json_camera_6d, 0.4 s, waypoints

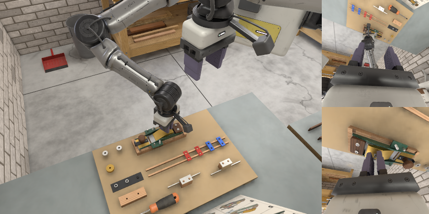R 21 76 874, 0 65 76, -59 61 -53, 11. L 89 -88 476, 0 65 76, -79 47 -40, 52. Base. Camera 808, 0 -65 -76
{"right": {"position": [0.021, 0.076, 0.874], "rotation": [0.809, 0.449, -0.378, -0.587, 0.615, -0.526], "gripper": 0.011}, "left": {"position": [0.089, -0.088, 0.476], "rotation": [0.614, 0.600, -0.513, -0.790, 0.466, -0.399], "gripper": 0.052}, "base": [0.000, 0.000, 0.000]}

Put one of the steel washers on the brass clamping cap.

{"right": {"position": [0.021, 0.083, 0.881], "rotation": [0.808, 0.451, -0.379, -0.589, 0.614, -0.526], "gripper": 0.008}, "left": {"position": [0.089, -0.088, 0.476], "rotation": [0.614, 0.600, -0.513, -0.789, 0.466, -0.399], "gripper": 0.052}, "base": [0.000, 0.000, 0.000]}
